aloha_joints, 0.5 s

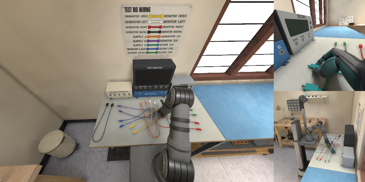R joints 13 46 2 119 46 -47 47, 518 -171 11, 73 -4 -68, -5 -100 0, 1, tips 13 28 104, 15 47 105, 5 36 59. Torso joints 563. Base. Head -3 45. Camera 21 154 718, 71 -4 -71, -5 -100 0
[0.222, 0.804, 0.042, 2.084, 0.805, -0.826, 0.822, 0.02, 0.013, 0.028, 0.104, 0.015, 0.047, 0.105, 0.005, 0.036, 0.059, 0.563, 0.000, 0.000, 0.000, -0.053, 0.784]

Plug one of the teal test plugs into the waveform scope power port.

[0.236, 0.640, 0.019, 2.130, 0.853, -0.727, 0.723, 0.00, 0.014, 0.036, 0.102, 0.015, 0.040, 0.102, 0.005, 0.037, 0.055, 0.563, 0.000, 0.000, 0.000, -0.055, 0.784]
